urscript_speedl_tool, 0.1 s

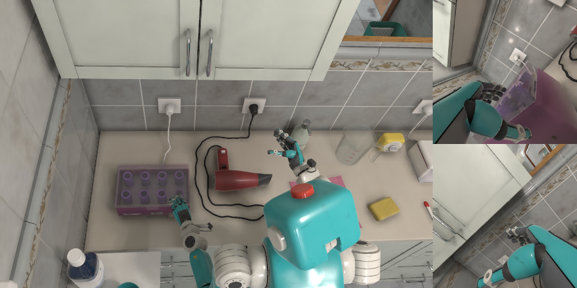R 213 763 525, -92 -13 37, 36 9 93, 63, tips 10 -8 81, 14 69 82, 3 70 83, -8 70 80, -19 69 68. L -30 1137 503, -28 73 63, 29 68 -67, 58, tips 10 2 82, 14 -65 82, 2 -65 83, -8 -65 80, -18 -64 70. Camera 1232, 7 83 55, 100 -8 0

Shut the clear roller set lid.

speedl(in_tool([0.000, 0.000, 0.000, 0.00, 0.00, 0.00]), a=5) # right
rq_move(0) # right
set_thumb([0.000, 0.000, 0.000]) # right
set_index([0.000, 0.000, 0.000]) # right
set_middle([0.000, 0.000, 0.000]) # right
set_ring([0.000, 0.000, 0.000]) # right
set_little([0.000, 0.000, 0.000]) # right
speedl(in_tool([0.001, -0.007, -0.010, 0.00, 0.00, 0.00]), a=5) # left
rq_move(5) # left
set_thumb([0.000, 0.050, -0.010]) # left
set_index([0.001, -0.037, 0.005]) # left
set_middle([0.005, -0.055, 0.004]) # left
set_ring([0.000, -0.061, 0.000]) # left
set_little([-0.012, -0.045, -0.024]) # left
